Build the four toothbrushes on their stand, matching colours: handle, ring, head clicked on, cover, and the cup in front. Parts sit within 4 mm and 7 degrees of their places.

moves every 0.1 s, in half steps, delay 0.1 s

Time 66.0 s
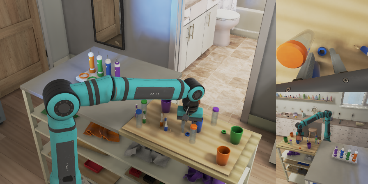C533 R555740523500600500401500515036

R497522500
R497512500
hold
hold
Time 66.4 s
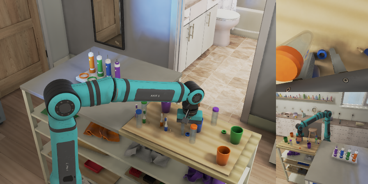C533 R555744523500600500401500515036

R497498500500500500478
hold
hold
hold
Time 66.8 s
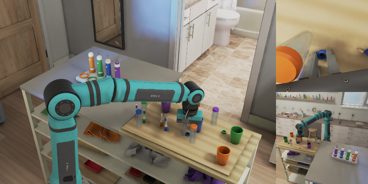C533 R555744523500600500401500515020

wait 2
R494484502
R488466511
R469446532
R449434558
R429432580
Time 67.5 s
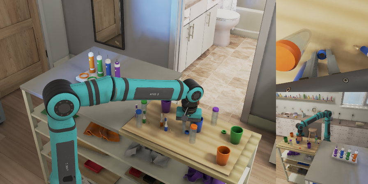C533 R553739526500600500401500515020

R417434594
R411440602
R408444604
R408446607
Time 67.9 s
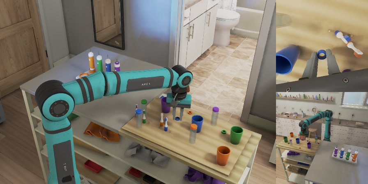C533 R542730539500600499401500515020

R406448606
R406450608
R406452608
R406454608
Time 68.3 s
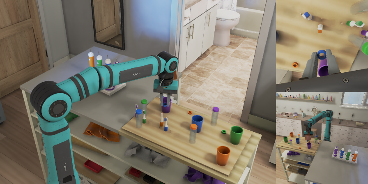C533 R528722556500600499401500515020

R406456608
R406456608
R406458611
R405456610
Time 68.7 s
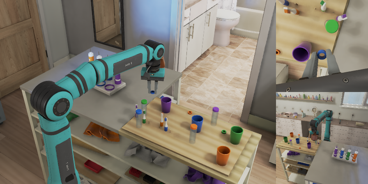C533 R512714576500600499401500515020

R405458610
R406458608
R408458610
R408458610
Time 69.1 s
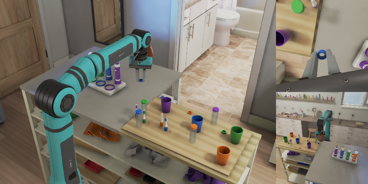C533 R498708591500600499401500515020

R406460611
R406462611
R405464610
R405464610
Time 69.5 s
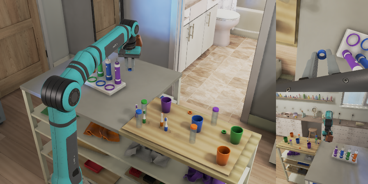C533 R484702609500600499401500515020

R405466610
R405470610
R406474611
R408482607
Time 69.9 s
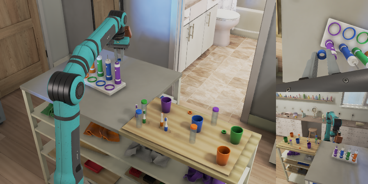C533 R469697627500600500401500515020

R412492600
R431506579
R453518552
R476516527
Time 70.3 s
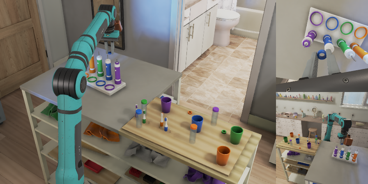C533 R455695644500600499401500515020

hold
hold
hold
hold
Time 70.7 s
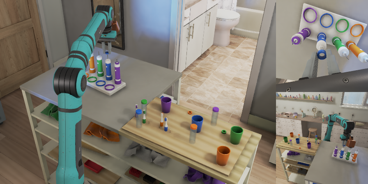C533 R452698647500600500401500515020

hold
hold
R505498496
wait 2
R502496496
hold
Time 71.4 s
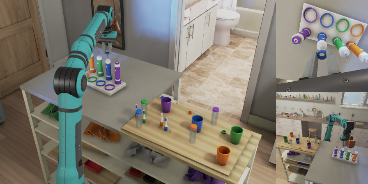C533 R452698647500600500401500515020

hold
R500524494
R500546494
R500552494498500501500
R502540496
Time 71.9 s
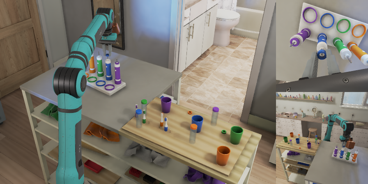C533 R452702647500600500401500515020

R500530497
R500526497
hold
R500506497
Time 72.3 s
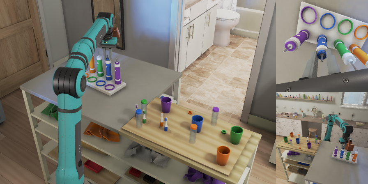C533 R452708647499600499401500515020

hold
R500498497
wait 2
R500498497500500500513
hold
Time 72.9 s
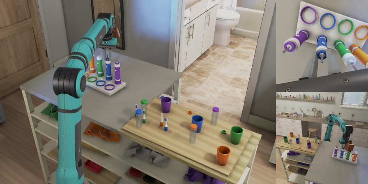C533 R452708647499600499401500515022

hold
hold
R503488497
R503472497
R511450485
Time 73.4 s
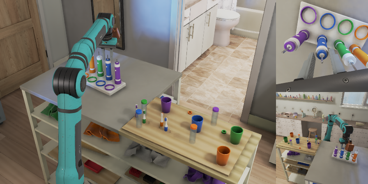C533 R452707647499600499401500515033

R525432465
R548432437
R570448410
R584474392
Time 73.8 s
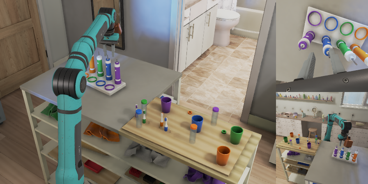C533 R457698641499600499401500515033

R589496380
R591510376502502499503
R591518376
R591520376
